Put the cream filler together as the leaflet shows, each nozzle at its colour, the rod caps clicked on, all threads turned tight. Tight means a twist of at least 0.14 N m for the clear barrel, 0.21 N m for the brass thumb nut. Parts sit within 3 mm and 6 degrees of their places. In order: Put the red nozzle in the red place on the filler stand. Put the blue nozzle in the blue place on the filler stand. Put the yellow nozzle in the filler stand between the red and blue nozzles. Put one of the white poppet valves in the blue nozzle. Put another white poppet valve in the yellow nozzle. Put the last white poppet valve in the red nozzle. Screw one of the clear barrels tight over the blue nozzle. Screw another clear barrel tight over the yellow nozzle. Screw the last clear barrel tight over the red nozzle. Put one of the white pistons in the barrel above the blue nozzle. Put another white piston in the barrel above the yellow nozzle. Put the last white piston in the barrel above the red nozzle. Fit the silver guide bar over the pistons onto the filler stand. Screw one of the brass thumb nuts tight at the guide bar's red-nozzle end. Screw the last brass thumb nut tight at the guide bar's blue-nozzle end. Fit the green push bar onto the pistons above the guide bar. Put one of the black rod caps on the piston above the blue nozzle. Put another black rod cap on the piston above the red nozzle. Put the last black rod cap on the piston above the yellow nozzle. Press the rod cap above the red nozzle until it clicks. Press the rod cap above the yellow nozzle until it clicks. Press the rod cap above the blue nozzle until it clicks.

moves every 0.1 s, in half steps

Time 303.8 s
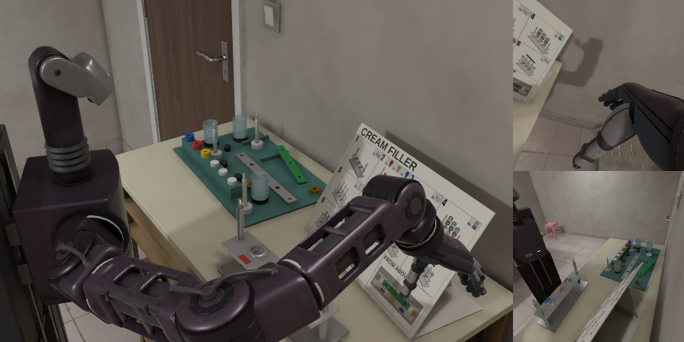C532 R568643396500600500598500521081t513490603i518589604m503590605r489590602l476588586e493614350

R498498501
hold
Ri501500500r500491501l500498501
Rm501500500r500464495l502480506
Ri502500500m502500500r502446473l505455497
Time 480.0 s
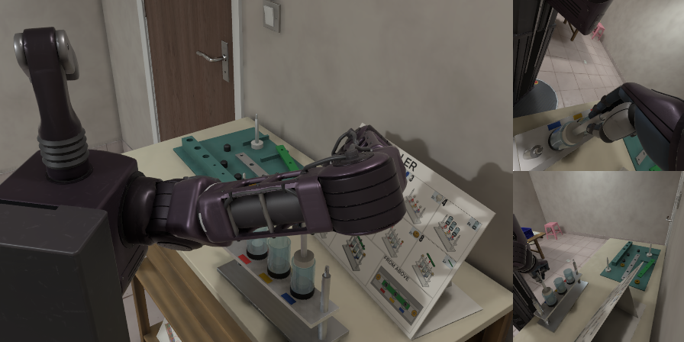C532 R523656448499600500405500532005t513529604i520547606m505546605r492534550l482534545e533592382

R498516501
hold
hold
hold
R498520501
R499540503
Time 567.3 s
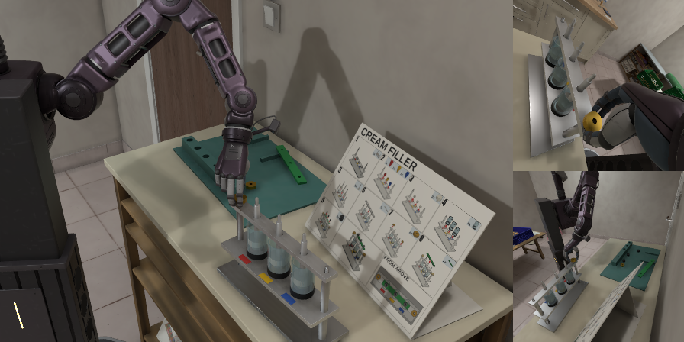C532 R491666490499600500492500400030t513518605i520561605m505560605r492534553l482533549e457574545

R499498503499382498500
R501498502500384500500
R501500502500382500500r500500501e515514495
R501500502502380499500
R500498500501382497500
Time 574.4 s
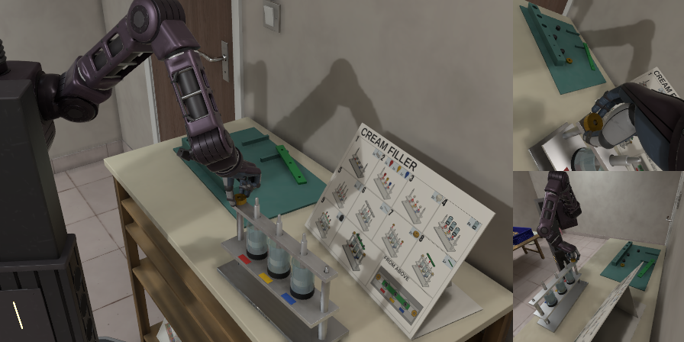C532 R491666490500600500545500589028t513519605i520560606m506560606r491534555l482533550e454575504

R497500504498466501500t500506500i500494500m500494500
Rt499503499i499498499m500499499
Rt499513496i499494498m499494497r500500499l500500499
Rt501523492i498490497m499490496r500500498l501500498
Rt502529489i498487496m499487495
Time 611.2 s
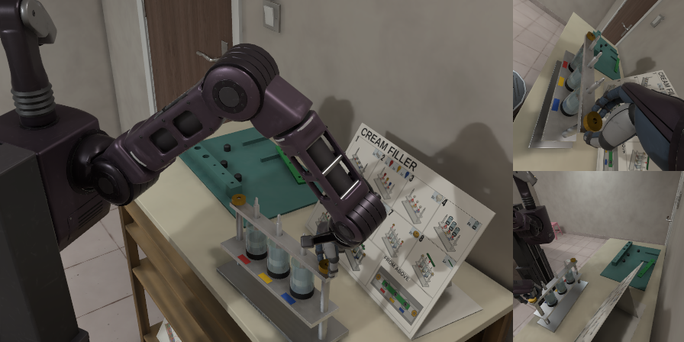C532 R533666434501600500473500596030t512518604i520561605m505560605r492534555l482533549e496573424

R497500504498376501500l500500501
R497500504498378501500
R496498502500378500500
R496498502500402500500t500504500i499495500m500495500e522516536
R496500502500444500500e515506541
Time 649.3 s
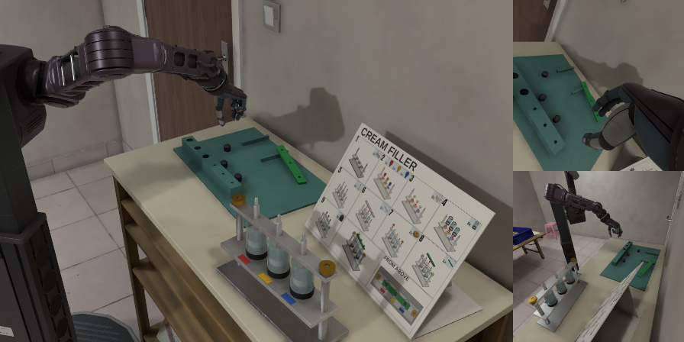C532 R485658568499600500567501574037t512514605i520564605m505564605r492534555l482533550e434589501

R584578569499532498500
R581578568499532498500
R583578567501532497500
R586580568501534497500
R586582569501534497500
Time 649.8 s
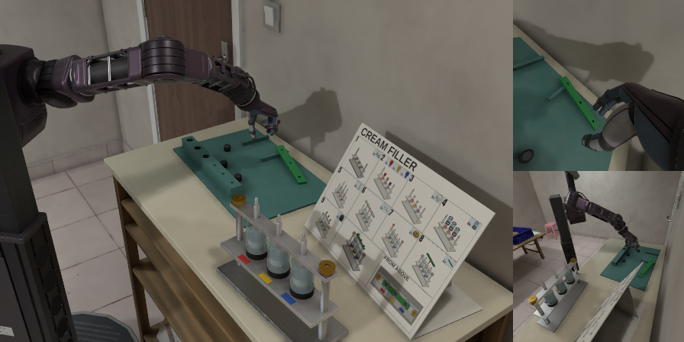C532 R504676583499600500583501555040t512513605i520565605m505566605r492534555l482533550e454603521

R584584569499532498500
R582586565499530498500
R574584558499528498500
R547556537501520497500
R519524516
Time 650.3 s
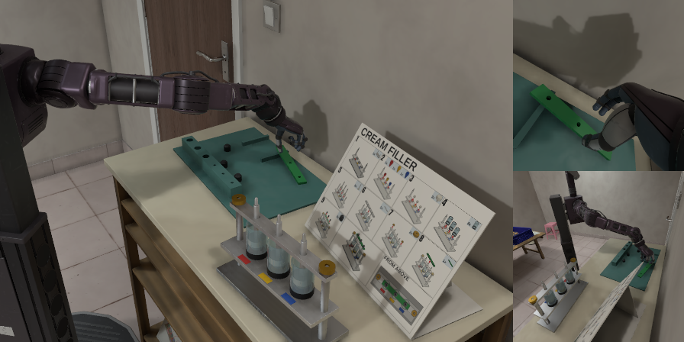C532 R524696598499600500594501533040t512513605i520565605m505566605r492534555l482533550e462630542

R501502502
R496498497499500498500
hold
hold
hold
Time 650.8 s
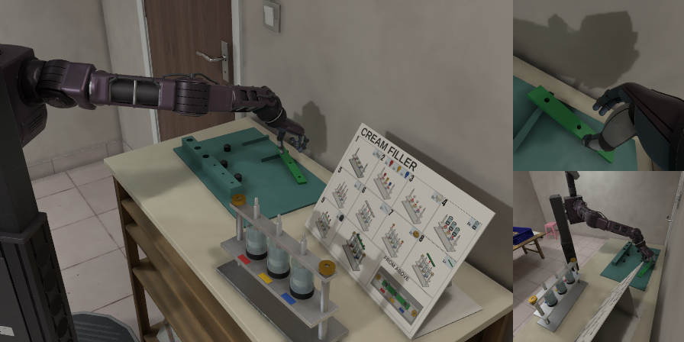C532 R525698599500600500595500531040t512513605i520565605m505566605r492534555l482533550e462630542

R498498501
hold
R496498502e498508501
R496498502e497512499
Re496516497
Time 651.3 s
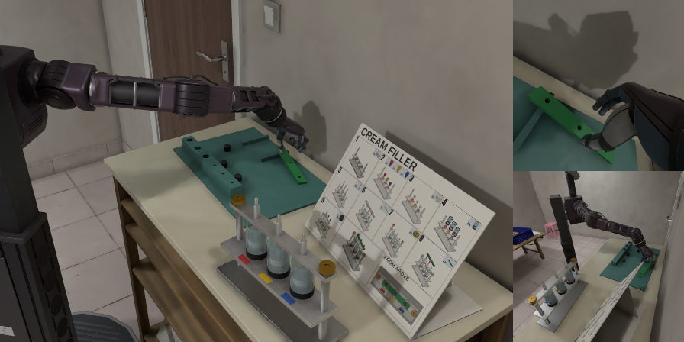C532 R525698599500600500595500531040t512513605i520565605m505566605r492534555l482533550e462631542

hold
R497500499e499522498
Re495528494
Re495532494
Re493536495
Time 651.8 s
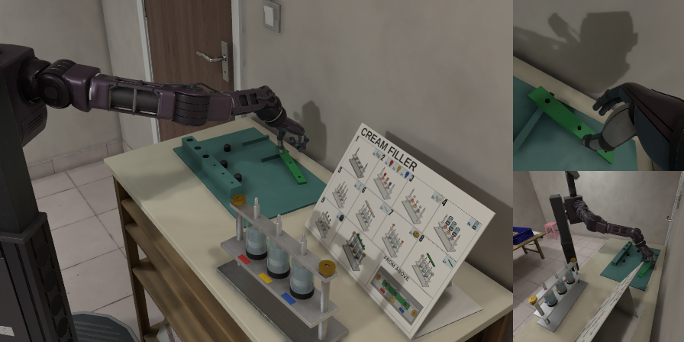C532 R525698599500600500595500531040t512513605i520565605m505566605r492534555l482533550e461636541

Re491544495
hold
hold
hold
R499528498510500502500
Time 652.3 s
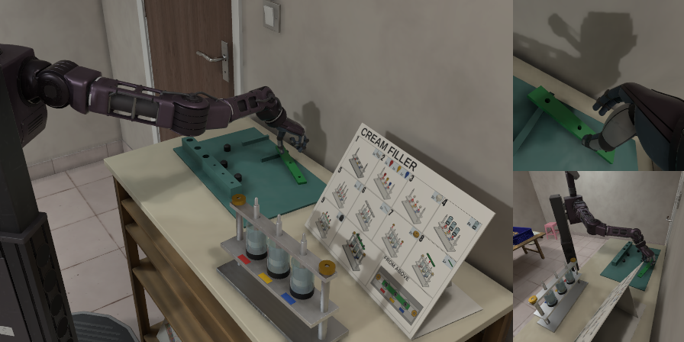C532 R525698599500600500595500531040t512513605i520565605m505566605r492534555l482533550e460641540

R500556496518500505500t501506500i500495500m500495500
R499562494515500504500
R499540498t500507500m500495500
R497518499t500506500i500495500m500495500
Rt500505500m500495500
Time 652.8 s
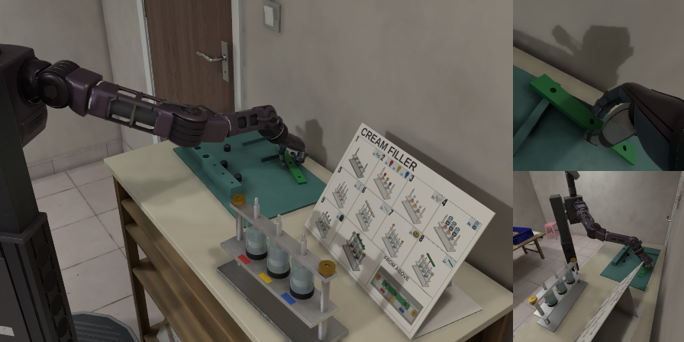C532 R526709599497600508595500531027t513520605i520560605m505560605r492534555l482533550e458648541

Rt500505500i500496500m500494500
Rt500501499i499500500m500499499
Rt501509497i499497499m500496498
Rt501518494i499493498m500493497r500500498l500500498
Rt502523492i499489497m499489496
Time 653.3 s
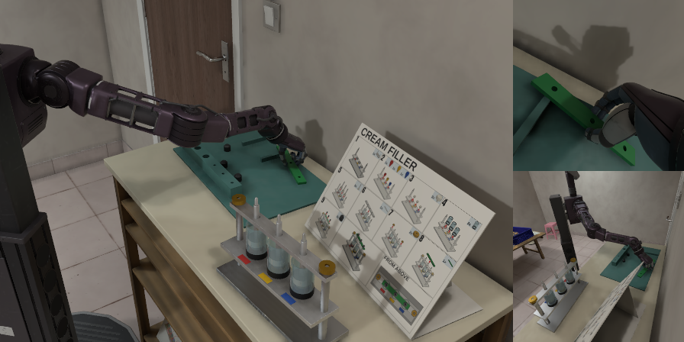C532 R526709598498600508595500531021t513523604i520557605m506557605r492534554l482533549e458648541

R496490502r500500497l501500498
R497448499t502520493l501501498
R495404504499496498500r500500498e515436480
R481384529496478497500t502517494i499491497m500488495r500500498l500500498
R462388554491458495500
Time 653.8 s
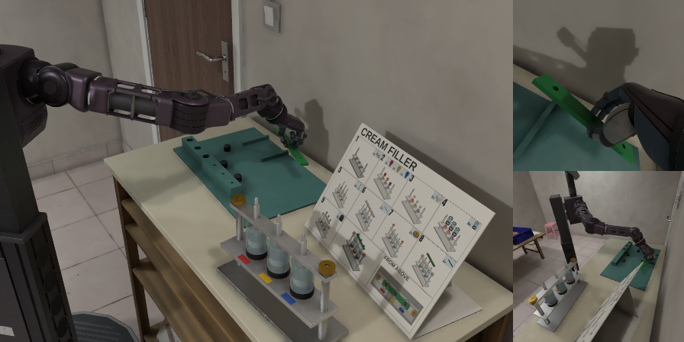C532 R524691602498600506592499539017t512527603i520556605m505557606r492534551l483533546e460638538

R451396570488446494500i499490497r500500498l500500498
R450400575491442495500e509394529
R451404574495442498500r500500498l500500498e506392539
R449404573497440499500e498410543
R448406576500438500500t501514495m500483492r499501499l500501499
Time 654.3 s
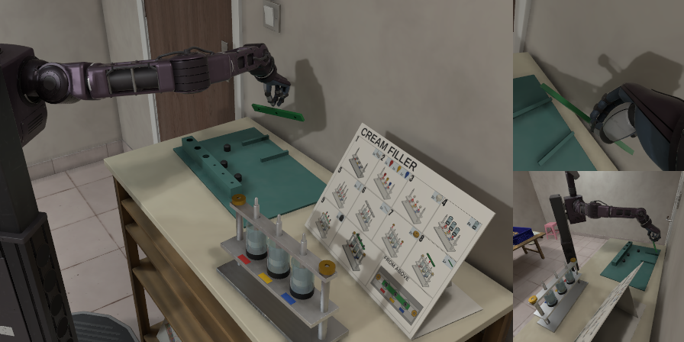C532 R512668620500600500562500579000t514539599i519547602m505548602r492534548l482533544e462617545

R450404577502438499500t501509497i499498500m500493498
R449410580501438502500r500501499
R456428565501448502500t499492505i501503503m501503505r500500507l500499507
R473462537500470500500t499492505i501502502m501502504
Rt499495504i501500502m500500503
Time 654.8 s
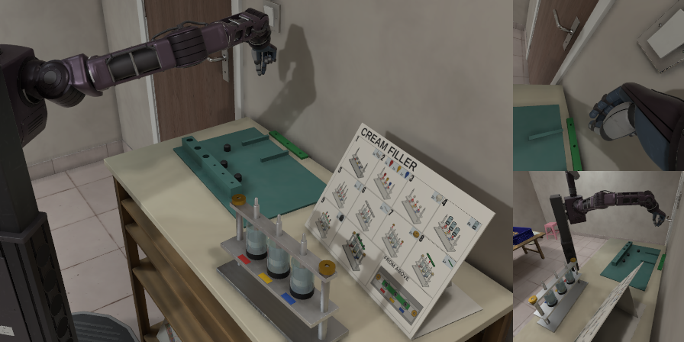C532 R503651635500600500527500596002t513534604i520550605m506547605r492534554l482533549e459606558

R498498496t499501501i500496500m500496500
Rt500501500i500499500m500499500
R494522474500508500500t500483500i500513500m500516500
R490554443500520500500t500470500i500523500m500526500
R488576424500528500500t500463500i500533500m500532501
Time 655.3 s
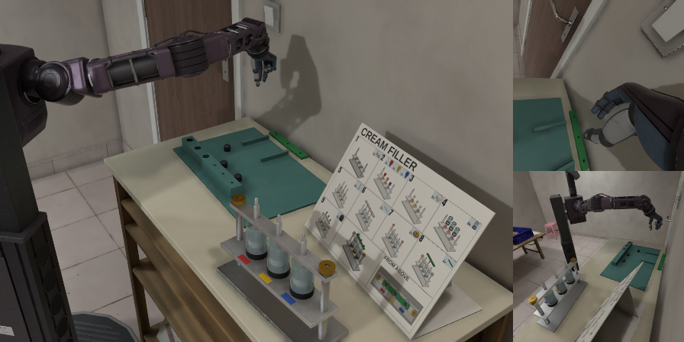C532 R503658628500600500535500594036t513515605i520564606m505563606r492534555l482533550e460609551

R487578426501528502500m500525500
R488576442500528500500e497672442
R491574453500528500500m500507499
R498568454497528499500
R501564460497528499500i500501500
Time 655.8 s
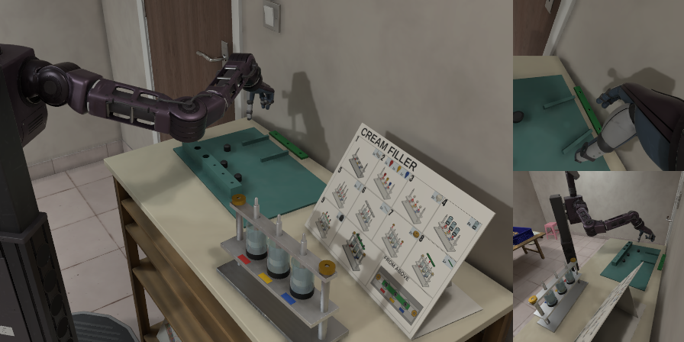C532 R501676614500600500556500583076t513495604i520583605m506584606r492534555l482533550e459642536

R505562469499528498500
R508560479500526500500
R511558490499524503500
R513554500495524504500
R519552511494524505500
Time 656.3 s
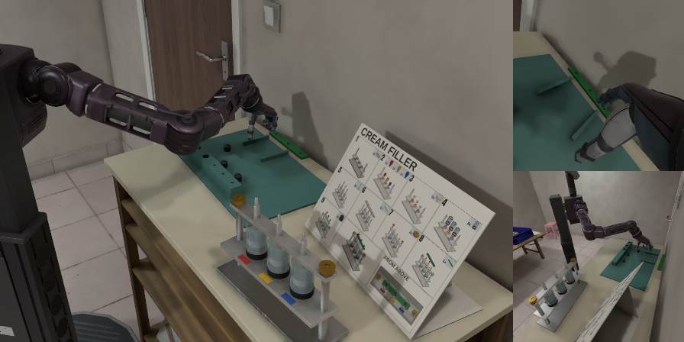C532 R504691611498600499573503569076t513495604i520584605m506584605r492534555l482533550e457650535

R522548518494524505500
R526546525496524506500
R527542534496522506500
R528540544495520504500
R530536554494520505500t500499500i500502500m500502500
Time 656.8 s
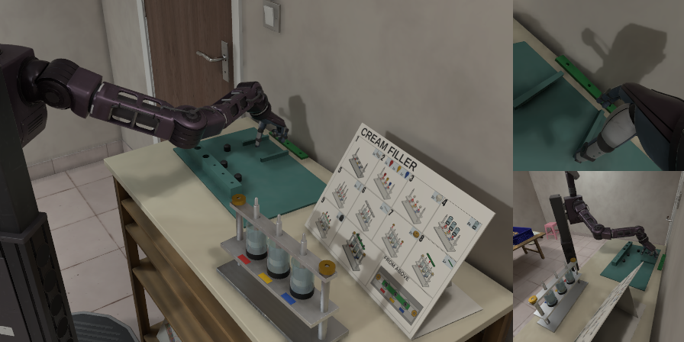C532 R511702619492600496584509553077t513495604i520584605m506584605r492534555l482533550e456654550

R522524545495514504500t500498500
hold
R499500503499502498500
hold
hold
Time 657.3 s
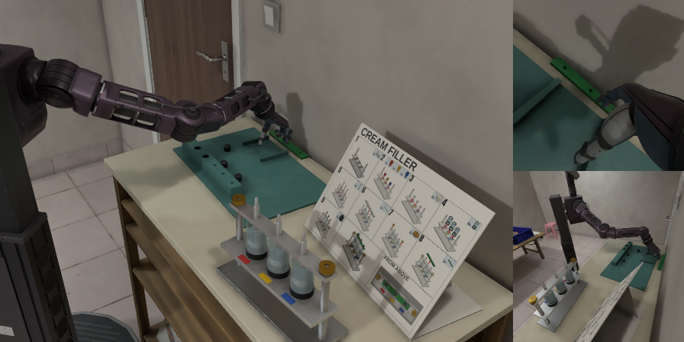C532 R513704623490599494587512549080t512493604i520586605m506586605r492534555l482533550e454656562

hold
hold
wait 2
R498498496
hold
hold
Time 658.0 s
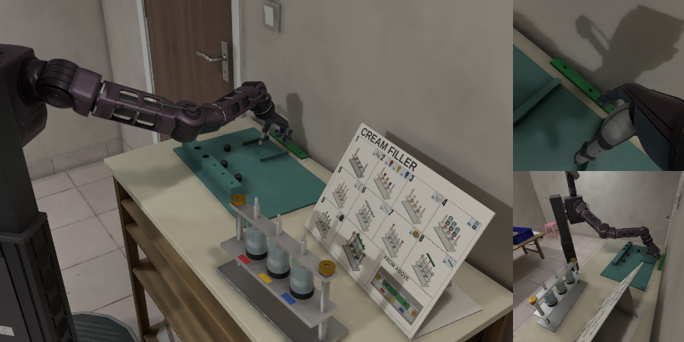C532 R513704623490599494587512549080t512493604i520586605m506586605r492534555l482533550e454656561

hold
R497516499
R498534501
R498538501
R498524501
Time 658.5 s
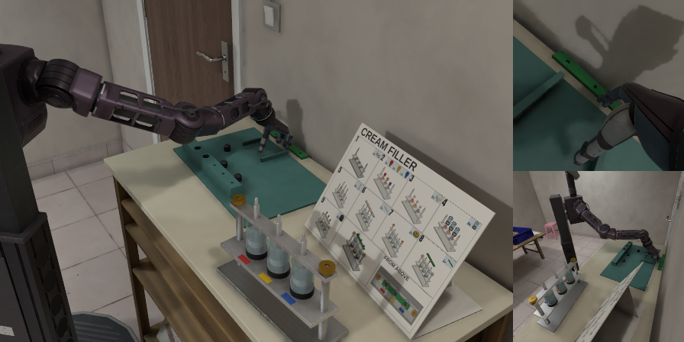C532 R513710623490599494586512549080t512493604i520586605m506586605r492534555l482533550e453658563

R495510498
R488504494
R480500490
R473498484
R470498483
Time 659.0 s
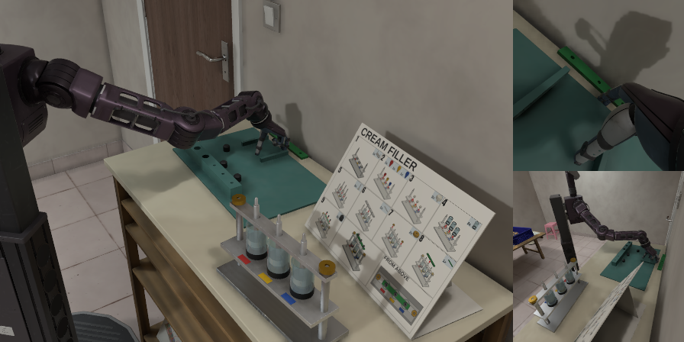C532 R511711622490599494587511549081t512493604i520589604m506590605r492534555l482533550e453659559

R467498482i500496501m500495500
R470498483i500493502m499492501
R478500486i500491502m499490501
Ri499491502m499490501
R494498496i499491502m499490501
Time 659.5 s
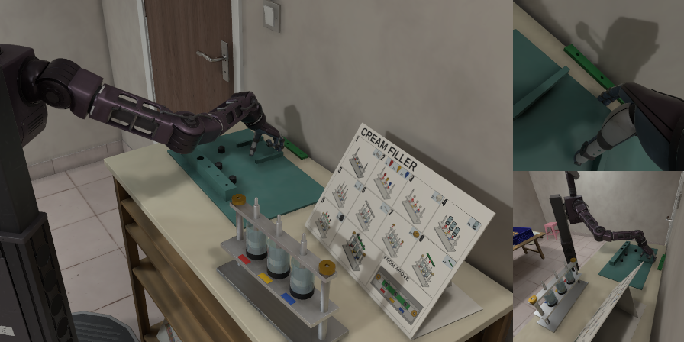C532 R506711619491599495587511549081t512493604i520588604m505589604r492534555l482533550e454659552

R500482500m500490501
R508468507i499494502m500491501
R521466530502500499500i500499501m500492501
R528480553505500496500i500503499m500502500
R530500568504500494500i500504499m500506500
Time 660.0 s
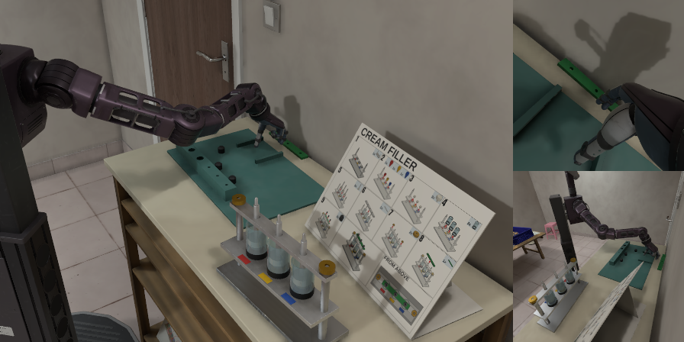C532 R511706626492600496587509549076t513493604i520582606m505581605r492534555l482533550e454658560

R529510566503500492500i500504499
R519508544
R506502517
hold
hold
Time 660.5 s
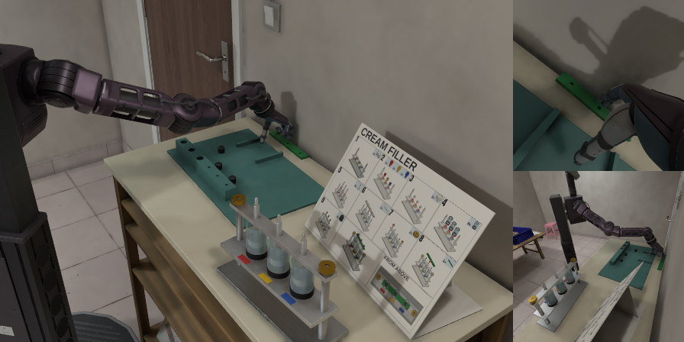C532 R514707634494600497587506549080t513493604i520586605m505585605r492534555l482533550e451656573

hold
R497510499
R496518497
R496518497
R496512497
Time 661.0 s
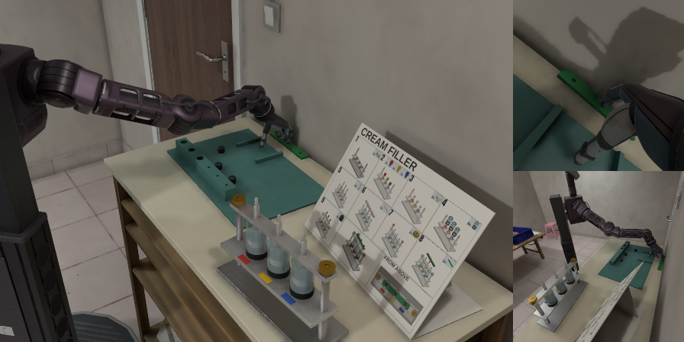C532 R514710633495600497587506549080t513493604i520586605m505585605r492534555l482533550e450657574

R495504498
R491502495
R485502492
R478502486
R475500485
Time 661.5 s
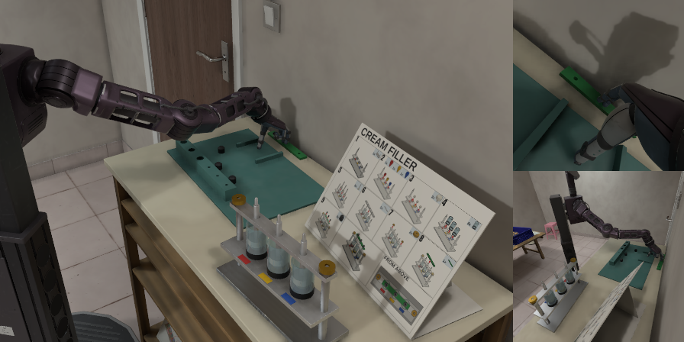C532 R512711632495600497587506549081t513493604i520586605m505587605r492534555l482533550e451659570

R475498485
R480500490m500498500
R486500493
hold
hold
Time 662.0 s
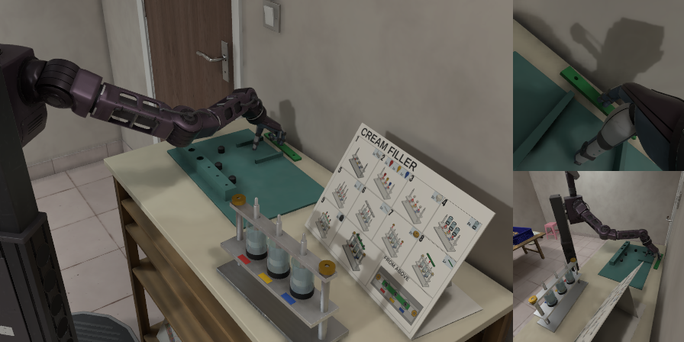C532 R508711630495600497587506549080t513493604i520586605m505586605r492534555l482533550e451661564

Rm501498501
Ri501499500
hold
R497500499
R495500498
R494498496i499501500
R495494498m499500500
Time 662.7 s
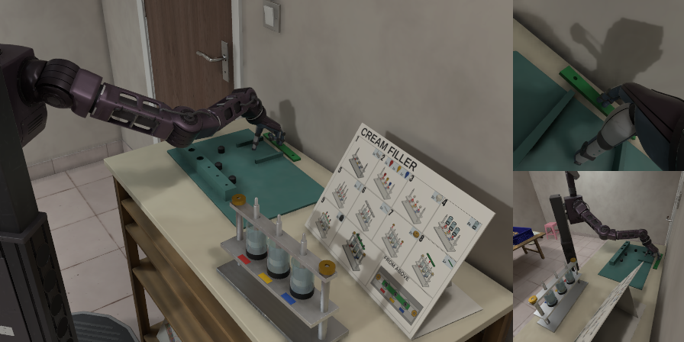C532 R508711630495600497587506549080t513493604i520586605m506585606r492534555l482533550e452661563

R501490502t500512500i500487500m499488500
R507488505502500499500i500487500
R512490506t500511500i500489500m500489500
R512492506501500497500t500510500i500490500m500488500
R512492506t500512500i500488500m500488500
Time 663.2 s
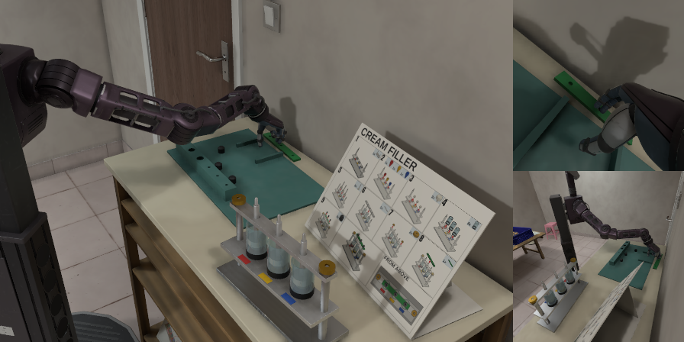C532 R511709631496600498587505549048t513508605i520569606m505569606r492534555l482533550e452660565

R512494506501502497500t500503500i500499500m500499500
R512494506t501510499i500497500m500497499r500500499l500500499
R511496504501502497500t500503500i500497500m500497500r500499500l500499500
R511496504501500497500t500504500
R511498504501500497500t500504499m500497499r500500501
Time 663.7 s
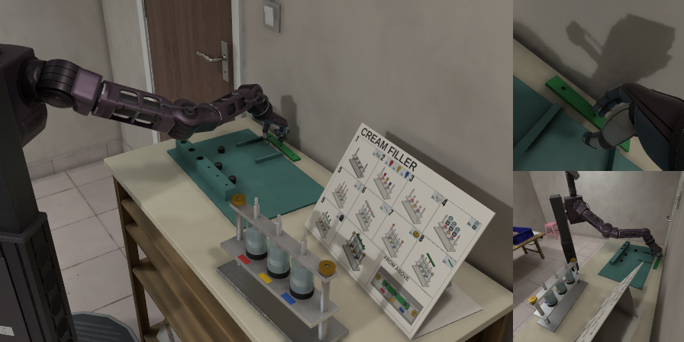C532 R514708632497600499587503549033t513517605i520562606m505562606r492533555l482532550e451658569

R511498504501500497500t501514497i499493498m500494498r500501498l501501498
R511498504501502497500t500501500i500499500m500499500r500500501l501500500
R511498504501502497500t499497501r500500501
R511498504l500500501
R511498504503500496500
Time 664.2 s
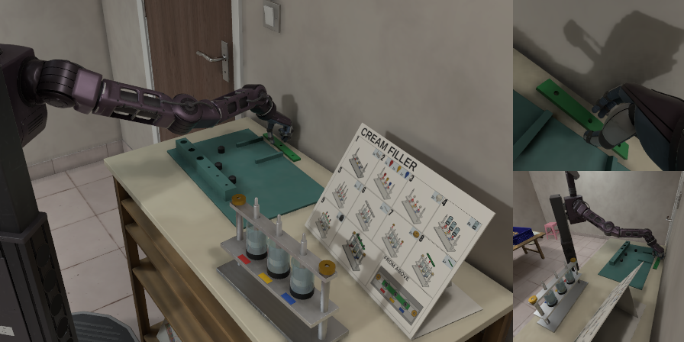C532 R517708634499600499588502548030t512518605i520561606m505561605r492534556l482533550e451657574

R511498504
R508498503t500499500
hold
hold
Rm500501500
hold
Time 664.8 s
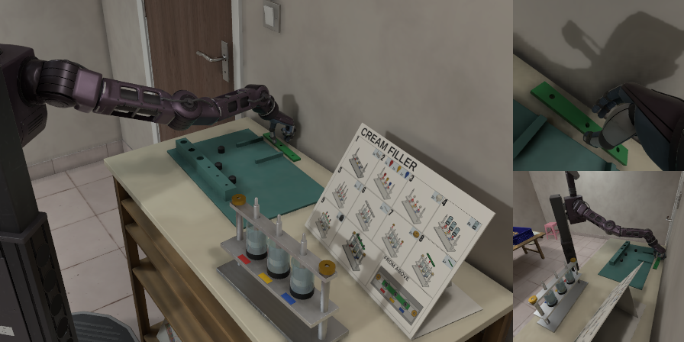C532 R519708634500600500588500548031t512518605i520561606m505560605r492534556l482533550e450655576

R497500499499502498500
R496508497502502495500
R495518498503502492500
R496524497504502494500
R497520499t500506500i500494500m500495500
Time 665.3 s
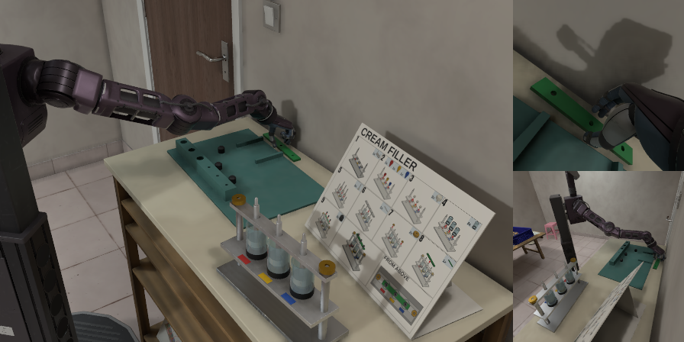C532 R519712634504600502589496546031t512518605i520561606m505561605r492534556l482533550e450658575

R496512500
Rt500506500i500494500m500495500
Rt500501500i500499500m500495500
Rt501508498i499495499m500496499r500500499l500500499
Rt502517495i499491497m500493497r500500497l500500498
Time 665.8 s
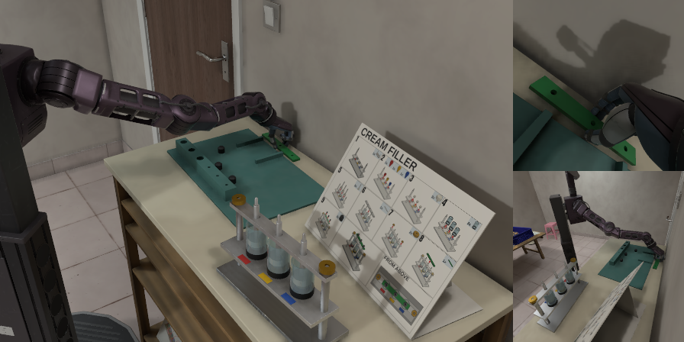C532 R519713634504600502589496546022t512521605i520556606m505556606r492534555l482533550e449658576

R496494497t503525491i498488496m500491495
R494464496t503523492l501500498
R490428494t502523492i498487496m499490496r500500498l501501498
R475400485499500503500m499489496r500500498
R456388477498500505500r500500498l500500498e533472429
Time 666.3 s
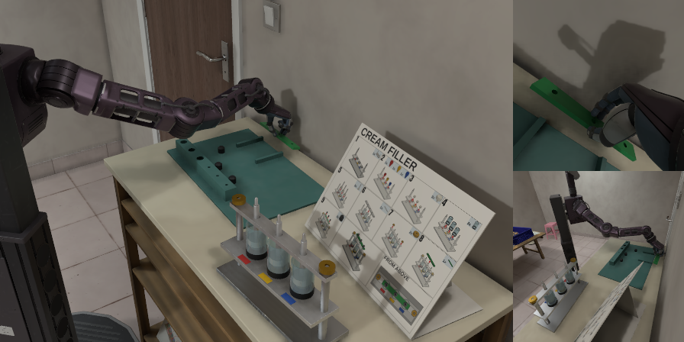C532 R516699633503600502589497546017t511526603i519554605m505557605r492534552l483534547e452657568

R435390467e533466416
R426404462497498504500t504518494m499488495r500500498l500500498e534446413
R444440471497498504500e523454442
R473474486e511472477
Rr500501498l500501498
